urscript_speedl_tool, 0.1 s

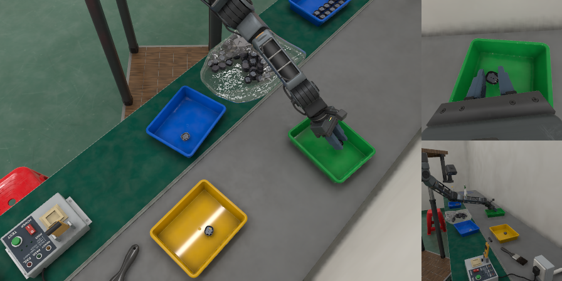R 437 998 546, 64 66 -40, -53 0 -85, 29. Camera 1052, 0 88 48, 100 0 0

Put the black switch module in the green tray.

speedl(in_tool([-0.034, 0.000, 0.024, 0.00, 0.00, 0.00]), a=5)
rq_move(252)
